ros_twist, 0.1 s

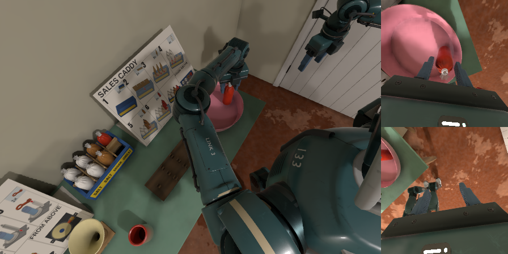R 367 -333 231, 1 0 -100, 0 -100 0, 70. L 499 -90 102, 0 0 -100, -29 -96 0, 50. Base. Camera 121 276 762, 41 -18 -89, -49 -87 -5

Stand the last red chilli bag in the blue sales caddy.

right_twist: {linear: {x: 0.000, y: 0.000, z: 0.000}, angular: {x: 0.00, y: 0.00, z: 0.00}}
right_gripper: {position: 0.070}
left_twist: {linear: {x: 0.004, y: -0.001, z: -0.019}, angular: {x: 0.00, y: 0.00, z: 0.00}}
left_gripper: {position: 0.050}
cmd_vel: {linear: {x: 0.000, y: 0.000}, angular: {z: 0.00}}
